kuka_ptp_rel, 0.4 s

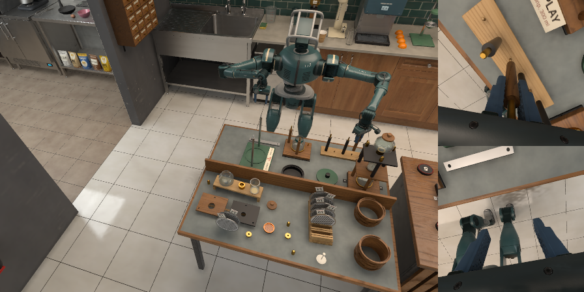R joints 85 59 -72 136 98 -101 78, 310 -205 256, 1 0 -100, -1 -100 0, 65. L joints 105 75 -116 94 -87 77 -117, 436 451 158, 1 1 -100, 70 -71 1, 18. Torso joints 398. Base. Camera 1882 36 1480, -65 -24 -73, -29 95 -5

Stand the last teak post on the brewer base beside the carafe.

L: PTP_REL {A1 11.47, A2 0.25, A3 3.69, A4 0.50, A5 3.85, A6 14.39, A7 -4.15}
L: GRIP(0.0)
